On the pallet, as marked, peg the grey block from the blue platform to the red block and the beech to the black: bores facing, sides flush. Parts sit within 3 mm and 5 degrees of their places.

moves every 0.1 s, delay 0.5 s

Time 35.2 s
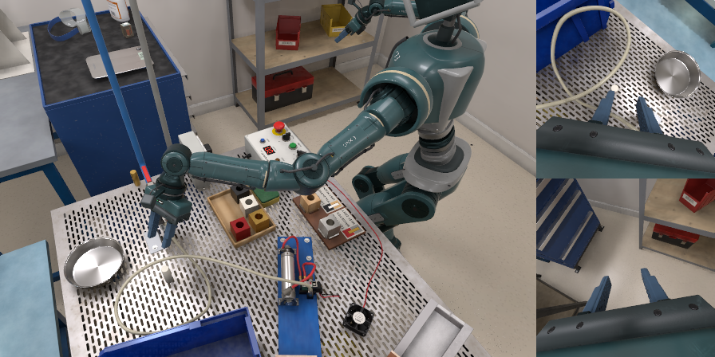C547 R585691647444577529546500589053e686645605 L435689370470587460419499559039e526652394

L501514494
hold
L500502499
hold
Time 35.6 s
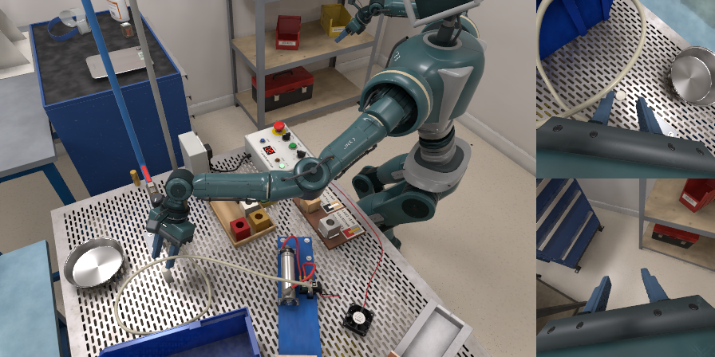C547 R585691647444577529546500589053e686645605 L436702364470587460419499559039e527656394

hold
L500499500500500500461
hold
hold
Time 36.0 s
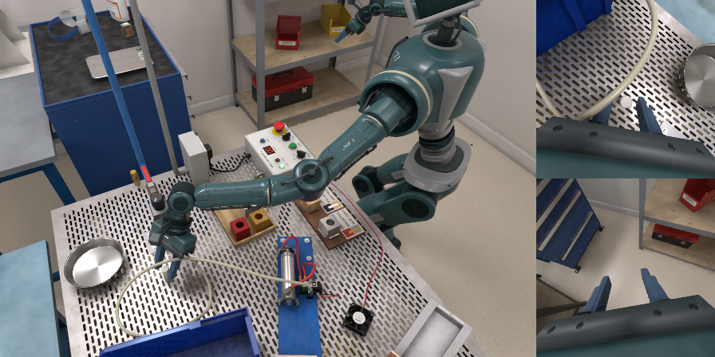C547 R585691647444577529546500589053e686645605 L436707362470587460419499559039e527657395

hold
hold
hold
hold
hold
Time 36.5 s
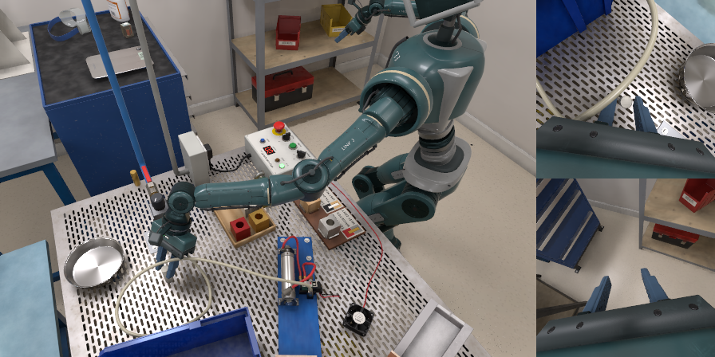C547 R585691647444577529546500589053e686645605 L436707362470587460419499559020e527657395

L498489503
L496476507
L494464509
L492458511
L493453513
L495451514
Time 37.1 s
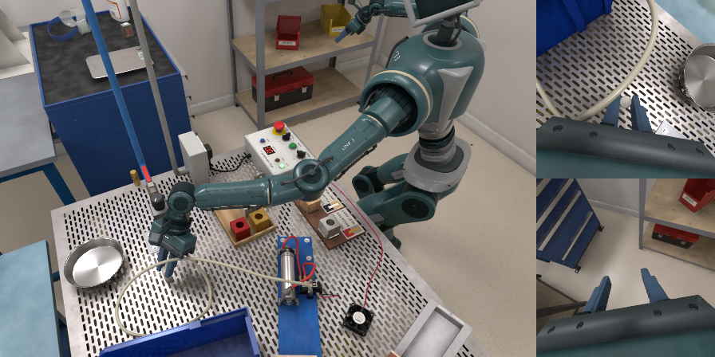C547 R584691647444577530546500589053e686645605 L436705363470587460419499559019e526656395

L497451514
L499453514e493483508
L502458513e495481503
L504463511e497485503
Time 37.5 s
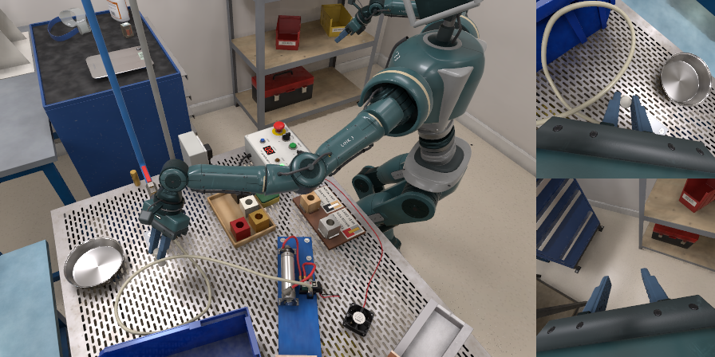C547 R584691647444578530546500589053e686645605 L433687368470587460419499559019e523651398

L504469510e498489503
L504475509e498490502
L503486505e500494500
hold
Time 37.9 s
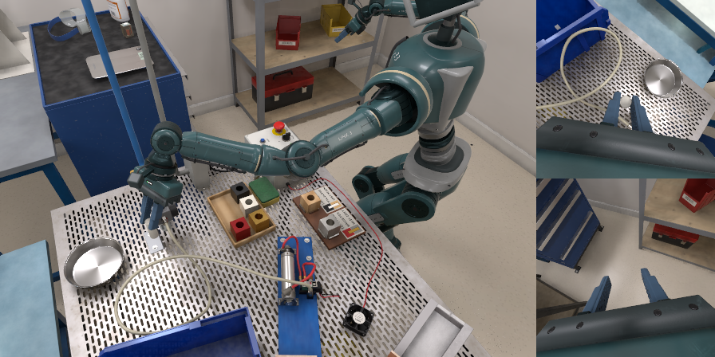C547 R585691647444578530546500589053e686645605 L433666374470587460419499559019e519644401

hold
hold
hold
R510499495 L504501512500504500500
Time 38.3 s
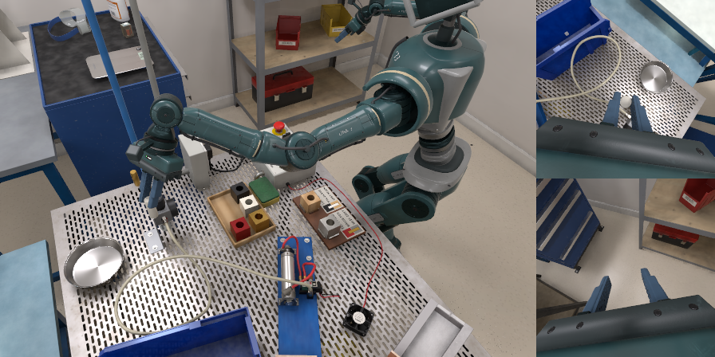C547 R585691647444577529546500589053e686645605 L435655377470587460419499559019e519640402

R521499490 L509503526500508500500
R528498487500500501500 L514505536500511500500
R530498485500500501500 L516506545501514500500
R527498487 L518507550501516499500
R521499490 L520507551501517499500
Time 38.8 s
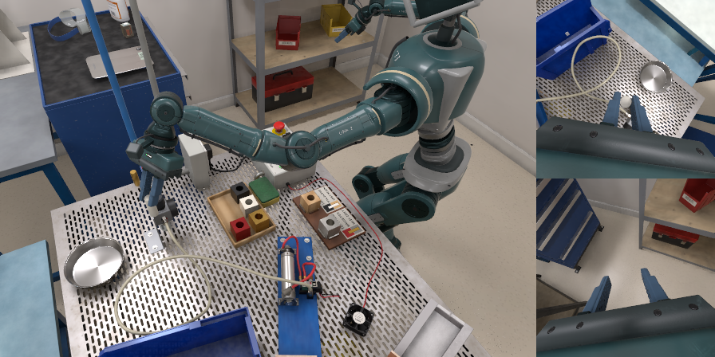C547 R585691647444578529546500589053e688644605 L435655378470587461420499559019e520640400

R511500494500499500500 L520507553501517499500
L520507553501516499500
R500501500500500500500 L520506552501516499500
L520506553500517499500
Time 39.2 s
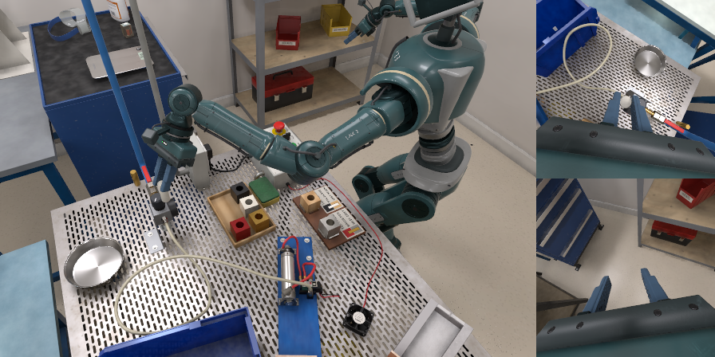C547 R597690641443577530547500588053e700637598 L441657395462586466432499573019e527641391

L519506553500517500500
L519506553501517500500
L520505553501517500500
L520505553500516500500
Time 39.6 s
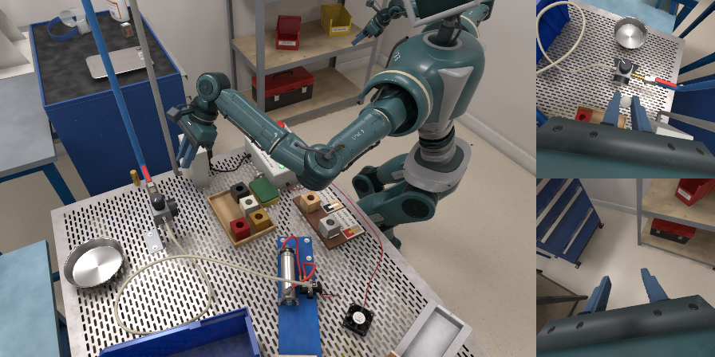C547 R601690638443577530546500589053e702636596 L450660418455586476452500588019e530639388

L520505553500516499500
L519506551500516499500
L518505547500515500500
L517504542501513500500e488508520
